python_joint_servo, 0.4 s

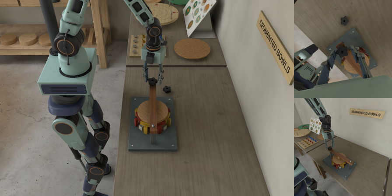R joints 7 18 10 130 -5 32 -61, 388 14 168, 1 0 -100, 93 -37 0, 58. Torso joints 440. Base. Camera 367 -1033 1042, -1 72 -69, 100 0 0
arm.servo_j([0.115, 0.316, 0.167, 2.274, -0.093, 0.552, -1.066])
arm.gripper.move(0.058)
torso.move(0.440)
base.move(0.000, 0.000, 0.000)

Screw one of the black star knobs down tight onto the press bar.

arm.servo_j([0.197, 0.322, 0.265, 2.274, -0.164, 0.556, -1.448])
arm.gripper.move(0.031)
